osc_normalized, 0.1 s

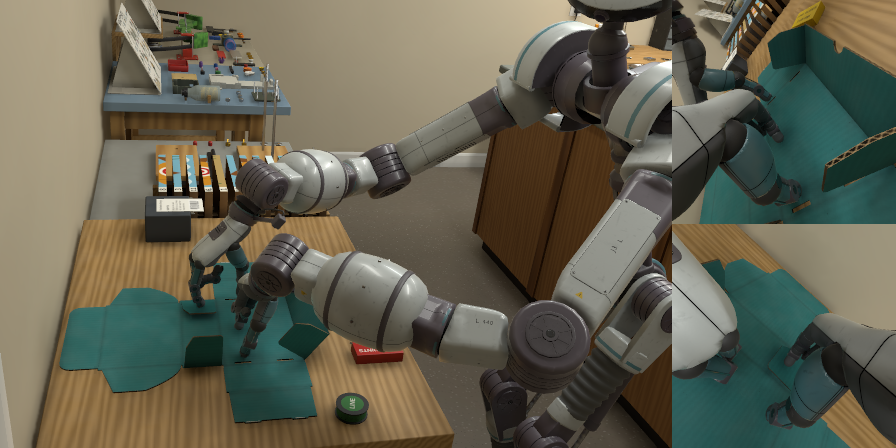R 822 -73 838, -12 -3 -99, 98 18 -13, 43, tips 21 15 154, 22 101 155, 8 54 93. L 788 54 823, 27 0 -96, -3 100 0, 43, tips 21 -15 153, 21 -102 154, 8 -54 93. Base. Camera 950 1169 1610, -25 -87 -43, -97 24 9

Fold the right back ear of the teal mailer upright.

[0.006, -0.015, 0.102, 0.007, -0.015, 0.093, 0.28, 0.000, 0.000, 0.000, 0.000, 0.000, 0.000, 0.000, 0.000, 0.000, 0.000, 0.000, 0.000, 0.000, 0.000, 0.000, 0.54, 0.000, 0.000, 0.000, 0.006, 0.000, 0.000, 0.000, 0.000, 0.000, 0.000, 0.000, 0.000]
